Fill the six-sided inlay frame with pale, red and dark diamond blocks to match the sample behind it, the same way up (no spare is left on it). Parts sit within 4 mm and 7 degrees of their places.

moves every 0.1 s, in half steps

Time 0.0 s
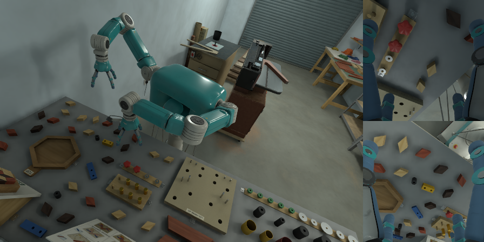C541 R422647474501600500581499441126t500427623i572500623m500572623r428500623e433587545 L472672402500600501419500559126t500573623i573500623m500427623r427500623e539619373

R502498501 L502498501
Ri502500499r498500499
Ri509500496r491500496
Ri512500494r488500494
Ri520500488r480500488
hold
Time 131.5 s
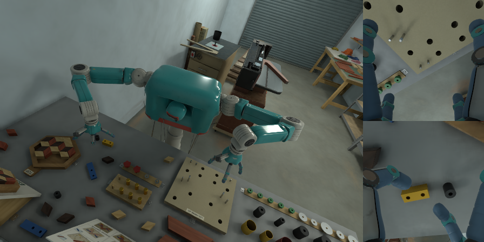C541 R428700412500600500472500596040t500473612i595500610m500527611r403500608e390644474 L586665366500600500404500526126t500573623i573500623m500427623r427500623e653617395

R630498494498490499500
R629500496498488499500
R629498496501488498500
R629498496501490498500
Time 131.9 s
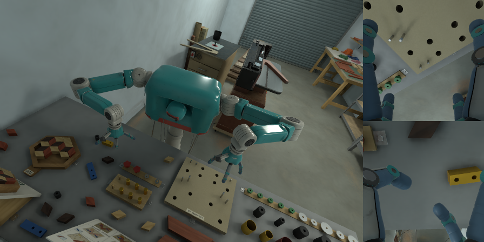C541 R456700411500600500464500593040t500473612i595500610m500527611r403500608e398653454 L586665366500600500404500526126t500573623i573500623m500427623r427500623e653617395

R630498494500490500500e569518394
R630498494500490500500e577496393
R629498496500490500500e590498400
R631498497500490500500e599494407
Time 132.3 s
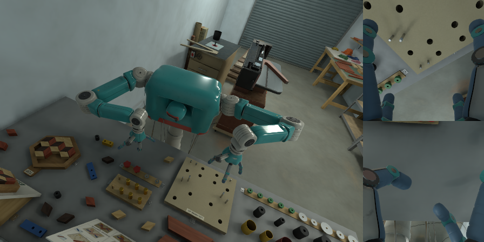C541 R484700410499600500457500590040t500473612i595500610m500527611r403500608e416655431 L586665366500600500404500526126t500573623i573500623m500427623r427500623e653617395

R630496494498490499500e605484416
R629498496500492497500e612490430
R629498496501492498500
R624506497500492500500
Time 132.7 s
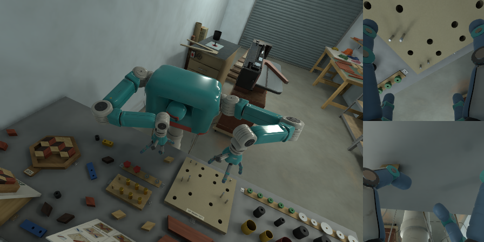C541 R513700409500600501451499587040t500473612i595500610m500527611r403500608e441653415 L586665366500600500404500526126t500573623i573500623m500427623r427500623e653617395

R598538497
R567570498498498499500
R533576500
R510562500498498499500
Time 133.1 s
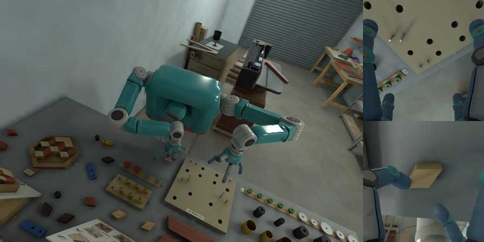C541 R529712409499600501449499586040t500473612i595500610m500527611r403500608e456660413 L586665366500600500404500526126t500573623i573500623m500427623r427500623e653617395

R500532500
R499508502
hold
hold
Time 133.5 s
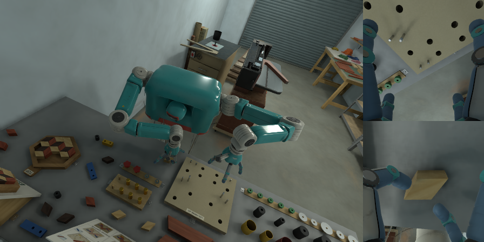C541 R529717409500600500448500586040t500473612i595500610m500527611r403500608e456662413 L586665366500600500404500526126t500573623i573500623m500427623r427500623e653617395

R497506500t500505499i501500499m500496500
R497514500500498500500t500506499m500495500
R498512499
R500502500t500504500m500495500
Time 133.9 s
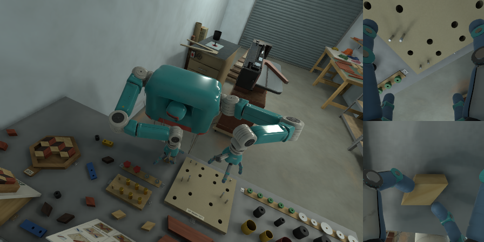C541 R528719408500600500447500585032t500478611i595500610m500523611r403500608e456663414 L586665366500600500404500526126t500573623i573500623m500427623r427500623e653617395

Rm500495500
Rt500498500m500499500
Rt500502498i500500499m500493496r502500502
R502494501t500506495i498500502m500488492r504500504
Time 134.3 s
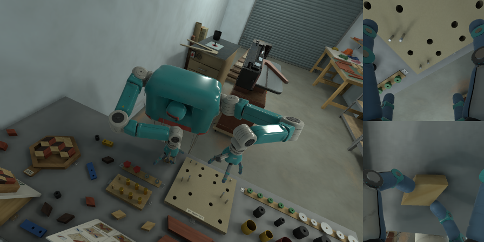C541 R528719408500600500447500585029t500478611i594500610m500521611r404500608e456663414 L586665366500600500404500526126t500573623i573500623m500427623r427500623e653617395

R502468501t500504497i497500503m500493495r505500504
R499436502t500506497i497500502m500492496r505500504
R483410499t500507497i498500502m500491496r505500504
R461400498501502498500i498500502m500490495r505500504
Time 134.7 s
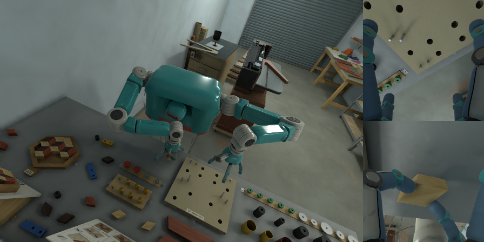C541 R528710408500600500447500585027t500478610i590500614m500519610r409500612e454657412 L586665366500600500404500526126t500573623i573500623m500427623r427500623e653617395

R422430493501506498500t500508496i496500503m500488494r505500504
R387468489500508500500t500509495i497500502m500487492r505500504
R373488488500508500500
R370496488502510501500t500510494m500485491r502500501
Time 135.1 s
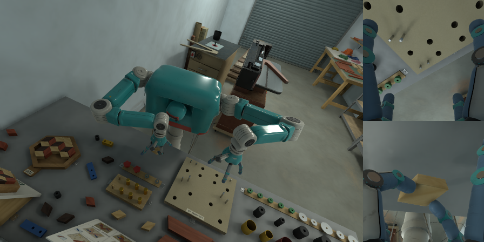C541 R505698405501600500452500588027t500479611i585500618m500519611r414500617e433651418 L586665366500600500404500526126t500573623i573500623m500427623r427500623e653617395

R371498487502510501500t500511494i502500499m500484490r500500499
R373498488499510502500
R370496488499512502500t500512493i501500499m500483489r498500499
R370496488502512501500
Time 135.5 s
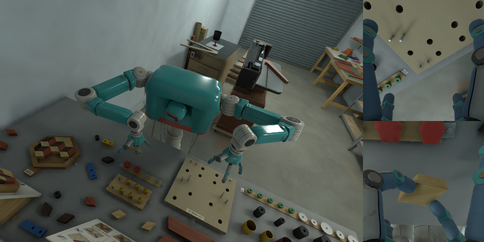C541 R477698402500600500460500591027t500479612i586500617m500519611r417500619e411648434 L586665366500600500404500526126t500573623i573500623m500427623r427500623e653617395

R371498487500512500500
R371498487499512502500t500512492i497500502r499500499
R371496487499514502500i496500502
R370496488500514500500
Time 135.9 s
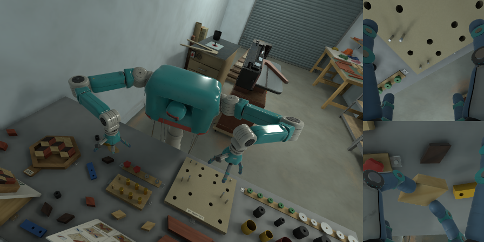C541 R448698398500600500469500595027t500479612i583500618m500519611r417500619e398644451 L586665366500600500404500526126t500573623i573500623m500427623r427500623e653617395

R372496490500512500500
R372496490502512501500i497500502
R371496487499512502500i496500502
R371498487499510502500
